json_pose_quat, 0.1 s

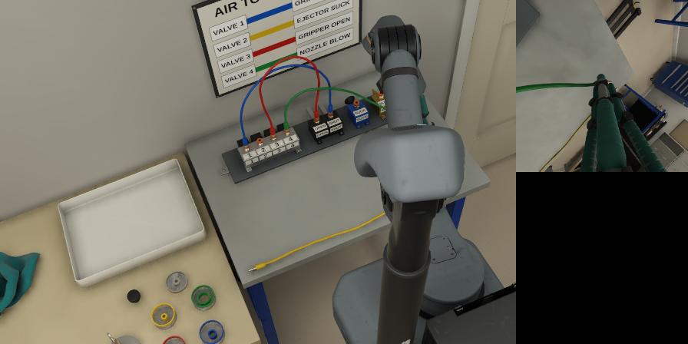R 527 -256 68, -40 -27 -88, 8 -96 26, 15. Base. Camera -339 367 1403, 57 -11 -81, -35 -93 -13
{"arm": {"position": [0.527, -0.256, 0.068], "rotation": [0.135, 0.969, 0.014, -0.207], "gripper": 0.015}, "base": [0.000, 0.000, 0.000]}

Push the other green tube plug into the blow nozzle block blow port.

{"arm": {"position": [0.540, -0.251, 0.090], "rotation": [0.097, 0.986, 0.004, -0.137], "gripper": 0.006}}
